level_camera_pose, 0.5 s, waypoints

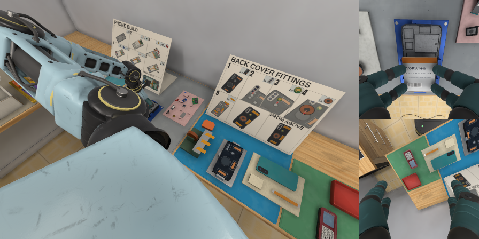R 505 292 48, 0 100 0, -53 0 85, 112, tips 19 -66 131, 19 66 131, -19 66 131, -19 -66 131. L -190 573 463, 0 100 -1, 84 -1 -55, 40, tips 19 29 114, 19 -28 114, -19 -28 114, -19 29 114. Base. Head 58 55. Camera 623, 0 82 57, 100 0 0
R626573262500600500447500585112t500500500i500500500m500500500r500500500 L452643366500600499584499445040t500500500i500500500m500500500r500500500 B500500500 E500500

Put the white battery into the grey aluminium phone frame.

L453643365500600500584500445025t500497499i500505498m500505498r500494498
